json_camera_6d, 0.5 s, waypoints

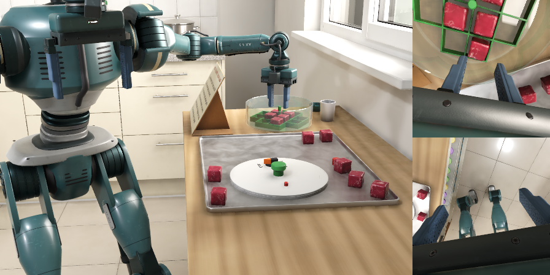R -190 -87 803, 2 95 31, -83 19 -52, 110. L 243 -113 1610, 3 95 30, 83 15 -53, 43. Base. Camera 492, -2 -95 -31
{"right": {"position": [-0.190, -0.087, 0.803], "rotation": [0.558, 0.246, -0.793, -0.830, 0.193, -0.524], "gripper": 0.110}, "left": {"position": [0.243, -0.113, 1.610], "rotation": [0.550, -0.268, 0.791, 0.834, 0.146, -0.531], "gripper": 0.043}, "base": [0.000, 0.000, 0.000]}

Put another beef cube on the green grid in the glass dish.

{"right": {"position": [-0.189, -0.086, 0.803], "rotation": [0.557, 0.247, -0.793, -0.830, 0.193, -0.523], "gripper": 0.110}, "left": {"position": [0.289, -0.085, 1.515], "rotation": [0.248, -0.306, 0.919, 0.969, 0.059, -0.241], "gripper": 0.050}, "base": [0.000, 0.000, 0.000]}
